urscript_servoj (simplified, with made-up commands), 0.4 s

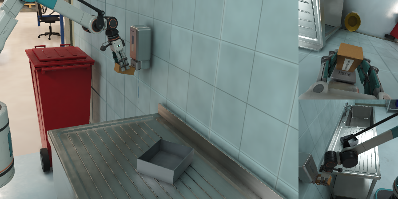R joints -16 38 118 -5 73 17, 780 198 239, 31 0 -95, 0 100 0, 67. Torso joints 218. Camera 86 -1537 760, 42 83 -36, 90 -44 4
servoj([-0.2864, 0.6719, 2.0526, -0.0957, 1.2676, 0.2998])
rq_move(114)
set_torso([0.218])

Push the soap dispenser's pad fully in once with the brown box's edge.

servoj([-0.2839, 0.6823, 2.0541, -0.1026, 1.2374, 0.3022])
rq_move(131)
